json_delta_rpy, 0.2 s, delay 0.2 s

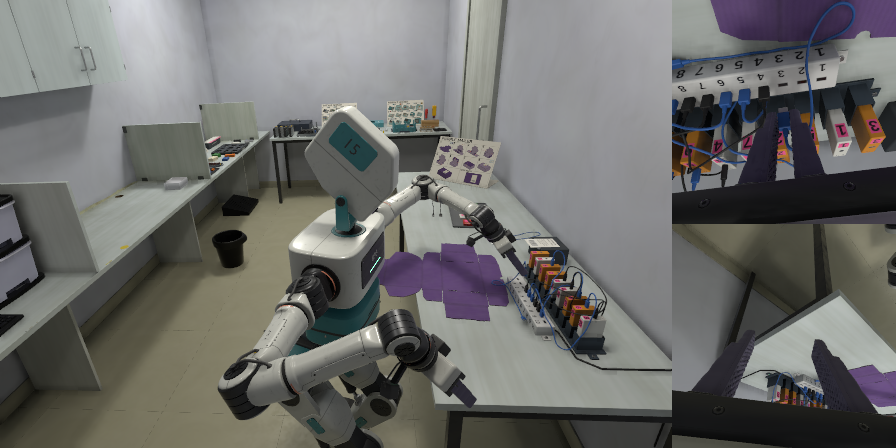R 427 -329 212, 33 47 -82, -82 57 0, 70. L 562 386 111, 57 19 -80, -32 95 0, 15. Base. Camera 480 -967 860, -39 83 -40, 92 40 -6

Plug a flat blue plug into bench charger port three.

{"left": {"grip": 0.00}}
